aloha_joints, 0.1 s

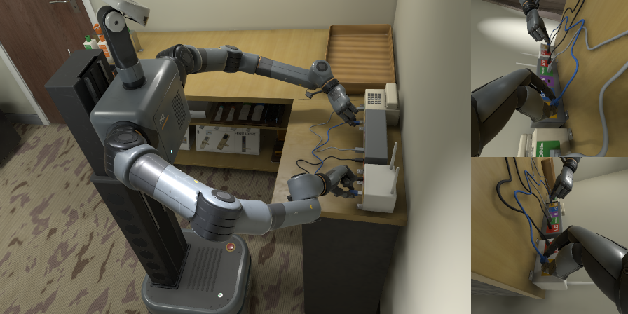R joints 78 48 -109 87 -47 -16 99, 644 -6 51, 68 2 -74, 21 95 22, 2, tips 17 32 124, 24 58 125, 6 45 65, -14 43 57. L joints 24 60 -36 66 -42 43 47, 660 331 52, 66 -9 -74, -12 97 -22, 2, tips 17 -33 123, 25 -59 125, 6 -44 64, -14 -43 57. Torso joints 632. Base. Camera 559 -811 1002, -22 68 -70, 97 18 -14
[0.425, 1.048, -0.620, 1.158, -0.732, 0.746, 0.819, 0.02, 0.017, -0.033, 0.123, 0.025, -0.059, 0.125, 0.006, -0.044, 0.064, -0.014, -0.043, 0.057, 1.362, 0.845, -1.898, 1.518, -0.813, -0.278, 1.719, 0.03, 0.017, 0.032, 0.124, 0.024, 0.058, 0.125, 0.006, 0.045, 0.065, -0.014, 0.043, 0.057, 0.632, 0.000, 0.000, 0.000]

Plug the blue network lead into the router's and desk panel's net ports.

[0.433, 1.043, -0.624, 1.149, -0.734, 0.748, 0.818, 0.00, 0.019, -0.042, 0.121, 0.024, -0.051, 0.123, 0.006, -0.045, 0.064, -0.013, -0.043, 0.057, 1.363, 0.844, -1.896, 1.516, -0.811, -0.276, 1.719, 0.00, 0.019, 0.040, 0.121, 0.023, 0.050, 0.122, 0.006, 0.045, 0.065, -0.014, 0.043, 0.057, 0.632, 0.000, 0.000, 0.000]
